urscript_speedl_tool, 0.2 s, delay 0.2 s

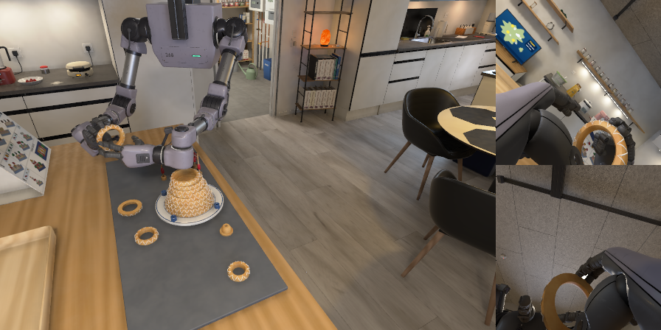R -468 450 904, 73 0 -68, -10 -99 -11, 86, tips 15 -3 124, 25 98 126, 5 98 126, -12 43 56, -28 40 50. L -426 450 866, -78 -1 62, 62 10 78, 96, tips 15 12 123, 26 -103 125, 5 -106 125, -11 -40 66, -27 -38 60. Base. Camera 1583, 0 53 85, 100 -1 0

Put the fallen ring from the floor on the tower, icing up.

speedl(in_tool([0.000, 0.000, 0.000, 0.00, 0.00, 0.00]), a=5) # right
rq_move(68) # right
set_thumb([0.000, 0.000, 0.000]) # right
set_index([0.000, 0.000, 0.000]) # right
set_middle([0.000, 0.000, 0.000]) # right
set_ring([0.000, 0.000, 0.000]) # right
set_little([0.000, 0.000, 0.000]) # right
speedl(in_tool([-0.003, -0.002, 0.011, 0.00, 0.00, 0.00]), a=5) # left
rq_move(0) # left
set_thumb([0.000, 0.000, 0.000]) # left
set_index([0.000, 0.000, 0.000]) # left
set_middle([0.000, 0.000, 0.000]) # left
set_ring([0.000, 0.000, 0.000]) # left
set_little([0.000, 0.000, 0.000]) # left
set_base([0.000, 0.000, 0.00])
